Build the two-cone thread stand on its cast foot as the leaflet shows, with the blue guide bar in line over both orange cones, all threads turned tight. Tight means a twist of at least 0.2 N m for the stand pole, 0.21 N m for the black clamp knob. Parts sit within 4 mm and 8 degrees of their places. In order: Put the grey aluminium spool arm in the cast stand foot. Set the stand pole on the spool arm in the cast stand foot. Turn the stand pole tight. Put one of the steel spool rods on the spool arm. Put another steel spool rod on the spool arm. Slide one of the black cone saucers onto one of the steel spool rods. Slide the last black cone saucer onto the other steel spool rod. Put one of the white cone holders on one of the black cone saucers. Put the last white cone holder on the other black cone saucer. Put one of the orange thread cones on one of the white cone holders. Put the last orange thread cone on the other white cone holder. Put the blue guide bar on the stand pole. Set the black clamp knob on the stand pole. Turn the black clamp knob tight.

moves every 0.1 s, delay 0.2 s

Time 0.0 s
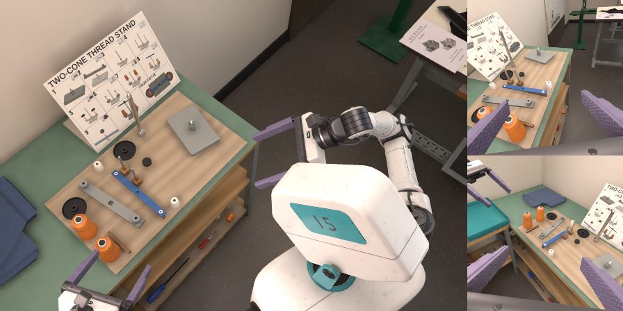C562 R517748379420560495497505600128e615761410 L435773321523554581596500473128e456790229

hold
R500497500 L500497500
R500490500e500490500 L500490500e500490500
R500482500e500482500 L500482500e501482500
R500478500e500478500 L500478500e500478500
R500479500e500479500 L500479500e500479500
R500482500e501481500 L500483500e502481500
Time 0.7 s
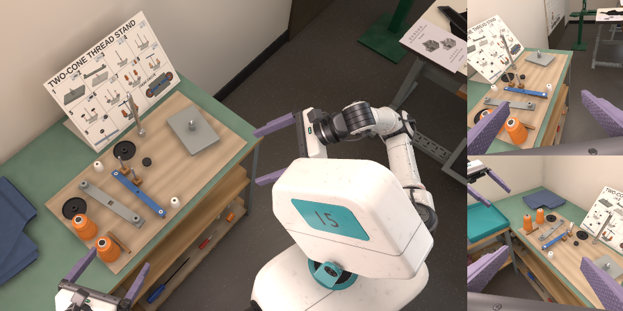C562 R517741379420560495497504600128e615754410 L435766321523554581596500473128e455783229

R500490500e501489499 L500490500e502489500
hold
hold
hold
hold
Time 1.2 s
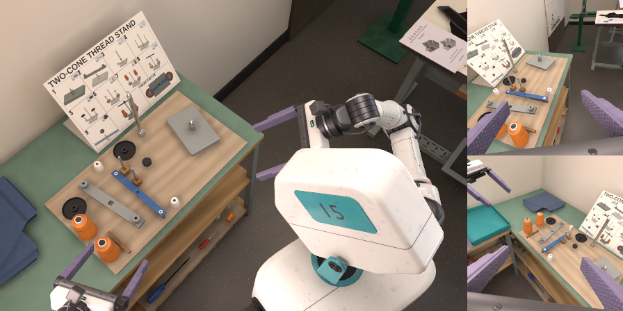C562 R517736379420560495497505600128e615749410 L435761321523554581596499473128e456778229

hold
L500500500 B504500505
B513500516
B525501532
R498501501 L498501501 B537502546
L498501500 B546502557
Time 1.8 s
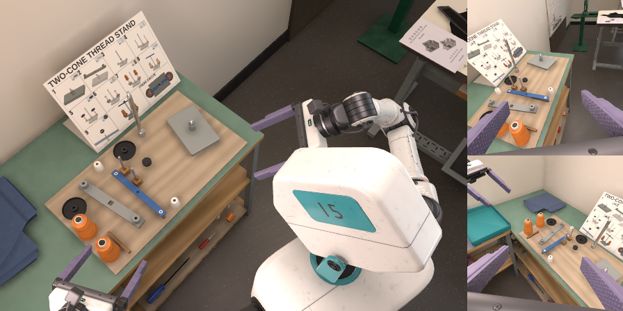C562 R513736380420560492493504600128e606749417 L433761320520554581597500476128e456778228

R498500500 B552503565
L500501500 B555503569
B554503568
B550503563
B543503555
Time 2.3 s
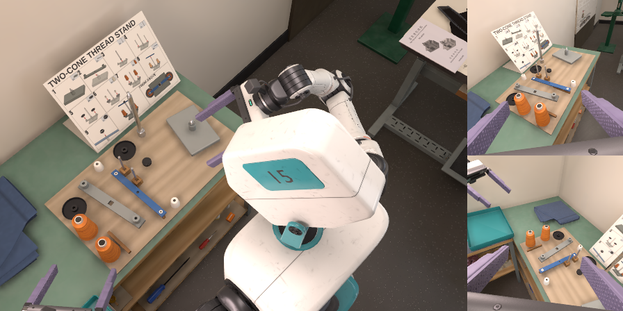C562 R476736387425560474470505595128e556749446 L412761309501554584600500500128e457778226

B534502543
B522501529
L501499500 B510500513
R503499500 L502498501
hold
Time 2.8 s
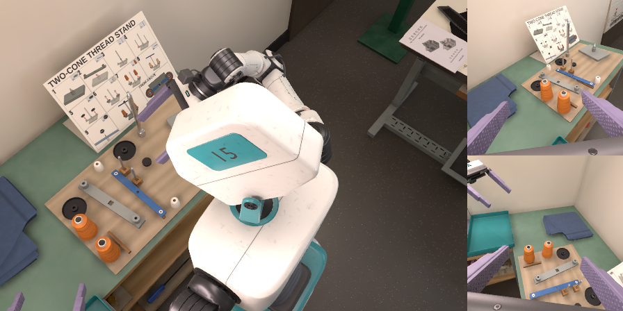C562 R449736386431561461454505589128e524749456 L399762299487554583599499516128e458778225

L500500500
hold
hold
hold
R490501496500506500460
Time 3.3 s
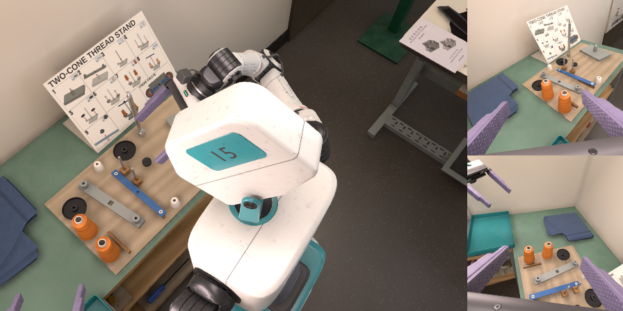C562 R450736386430560461455505589128e525749456 L400761299487554583599500516128e458778225

R479503492501512499460
R475508490501515499460
R476514490501516500500
R478519491500516500460
R480524493500517499460
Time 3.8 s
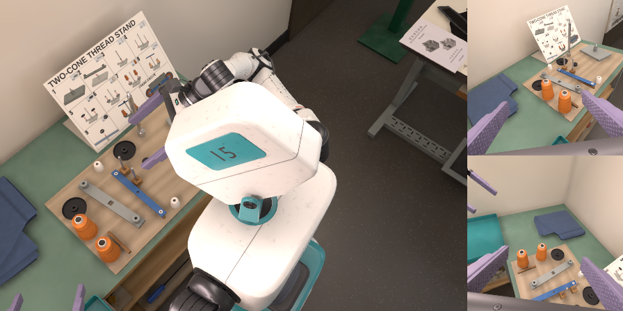C562 R442738383426562473469504595125e516745454 L400761299487554583599499516128e458778225

R481528494501517499477
R482531495501517500500
R483535496500517499500e478503482
R483538497500516499500e482491485
R483541498501516499500e483489487
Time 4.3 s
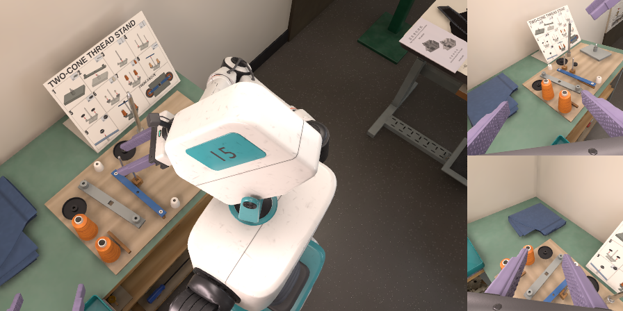C562 R431752379422563498500503600062e501745444 L400761299487555583599500516128e458778225

R484544499500515499500e484490486
R484547500500514498500e484491485
R485547502500512498500e485493484
R485547502500510499500e487502484
R485547503500509499500e489513484
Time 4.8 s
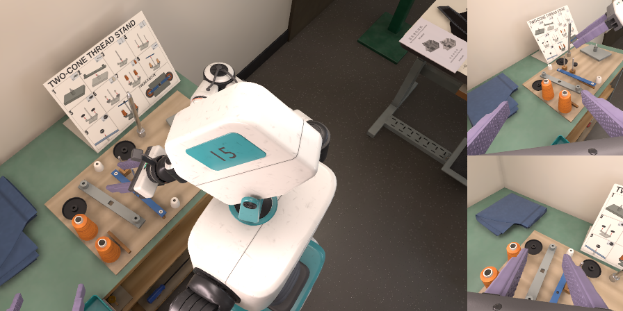C562 R422775378427564522530502595062e491740435 L400761299487555583599500516128e458778225

R486548503500508499500e491519484
R487548503500507499500e491513484
R487545504499506499500e492510485
R488541504499505499500
R490536504500504499500
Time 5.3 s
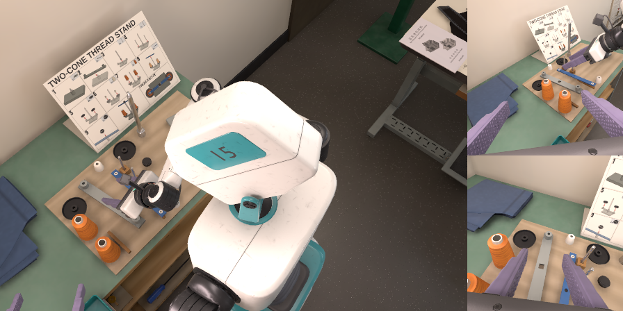C562 R413804380433565536547501588062e484747424 L400761299487555583599500516128e458778225

R492531504500503499500e497510490
R493525504499502499500e495500491
R494520503500501499500
R497511502500501500500
hold
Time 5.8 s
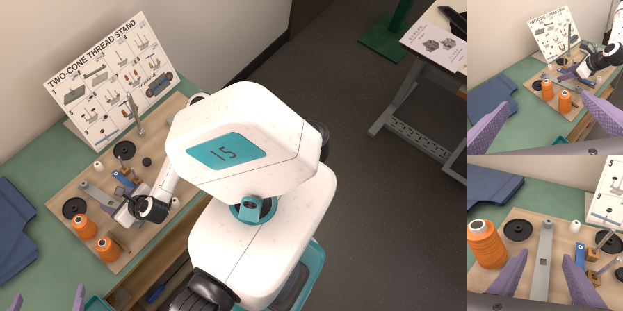C562 R407822382437566540554500584062e482752418 L400761299487554583599500516128e458778225

hold
hold
hold
R496509502
R492518505500500499500
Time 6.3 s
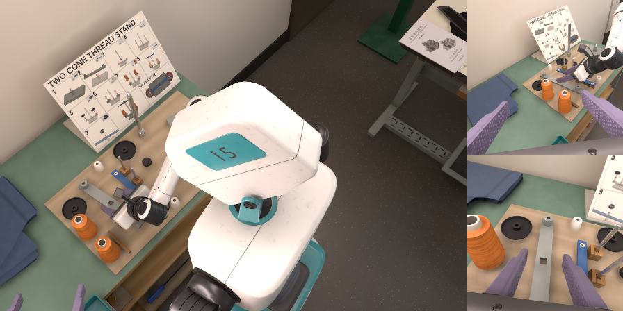C562 R407823383437566540554500584062e482753418 L400761299487554583599500516128e458778225

R491520505
R491518505
R493515504
R495510503
R498505501
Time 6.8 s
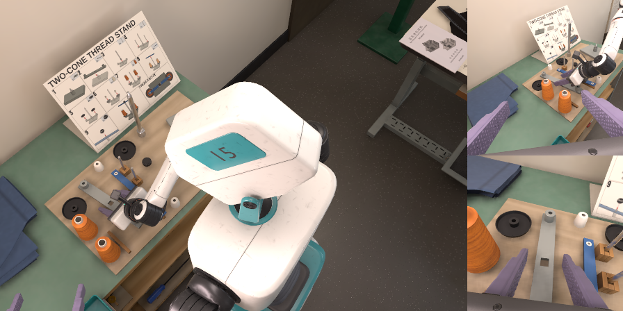C562 R402833385438567541554499584062e482758416 L400761299487554583599500516128e458778225

hold
hold
R500500500500500500460
R500500500500500500460
R500500500500500500460
R500500500500500500467
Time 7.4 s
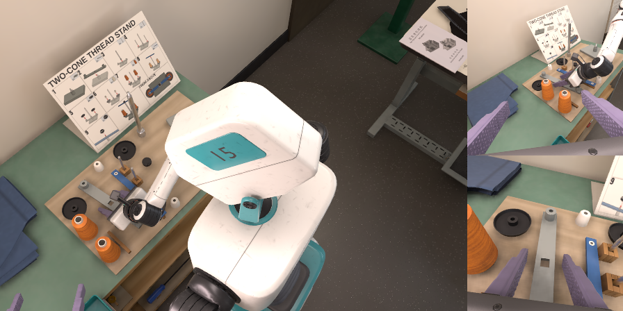C562 R402834386438567540554500584054e483758415 L400761299487554583599500516128e458778225

hold
hold
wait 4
R500491500
R500481501
R504471502
